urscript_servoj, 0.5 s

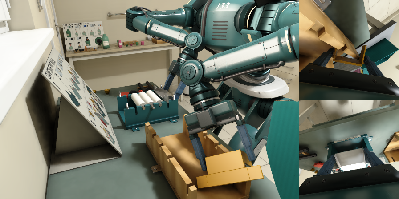R joints 93 1 -107 127 -122 93 128, 310 31 74, 50 1 -86, -2 100 1, 87. L joints 107 69 -129 122 -119 100 -84, 350 436 65, -3 62 -78, -65 58 49, 94. Torso joints 299. Base. Camera 614 769 384, -26 -88 -38, -95 31 -6
servoj([1.6296, 0.0202, -1.8651, 2.2131, -2.1292, 1.6158, 2.2353]) # right
rq_move(53) # right
servoj([1.8605, 1.2096, -2.2491, 2.1306, -2.0700, 1.7386, -1.4587]) # left
rq_move(36) # left
set_torso([0.299])
set_base([0.000, 0.000, 0.0000])

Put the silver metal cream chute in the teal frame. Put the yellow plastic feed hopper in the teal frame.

servoj([1.6071, 0.0057, -1.9236, 2.1951, -2.1785, 1.5874, 2.2573]) # right
rq_move(75) # right
servoj([1.8561, 1.2072, -2.2506, 2.1285, -2.0718, 1.7350, -1.4556]) # left
set_torso([0.300])
